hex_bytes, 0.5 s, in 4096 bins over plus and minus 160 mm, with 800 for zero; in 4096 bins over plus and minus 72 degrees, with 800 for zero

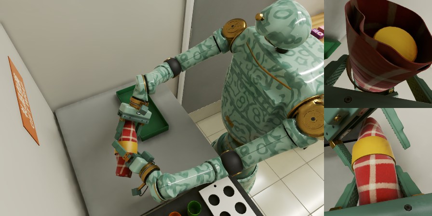R -124 771 458, -35 66 -66, -80 -58 -16, 60. L -123 777 418, -66 14 74, -45 -86 -24, 106. Base. Camera 1026, 1 79 61, 100 -1 0

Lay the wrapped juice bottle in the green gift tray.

8008008008008008008BF8757DD48E81A82D83508E800800800
